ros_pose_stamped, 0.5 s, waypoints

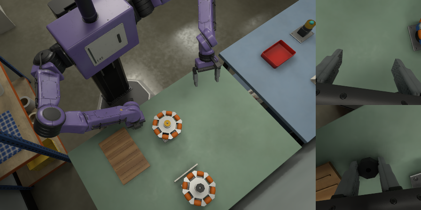R 411 -102 15, 0 0 -100, 30 95 0, 37. L 509 273 189, 42 -21 -88, -46 -89 0, 94. Base. Camera 755 -202 1133, -30 21 -93, 64 76 -3
right_pose: {position: {x: 0.4108, y: -0.1024, z: 0.0152}, orientation: {x: -0.154, y: -0.988, z: -0.001, w: 0.000}}
right_gripper: {position: 0.0367}
left_pose: {position: {x: 0.5092, y: 0.2730, z: 0.1891}, orientation: {x: 0.943, y: -0.229, z: 0.236, w: 0.056}}
left_gripper: {position: 0.0938}
base: {forward: 0.0000, left: 0.0000, turn_left: 0.000}

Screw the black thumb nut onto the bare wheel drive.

right_pose: {position: {x: 0.4164, y: -0.0975, z: 0.0570}, orientation: {x: -0.141, y: -0.990, z: -0.002, w: 0.000}}
right_gripper: {position: 0.0217}
left_gripper: {position: 0.0940}
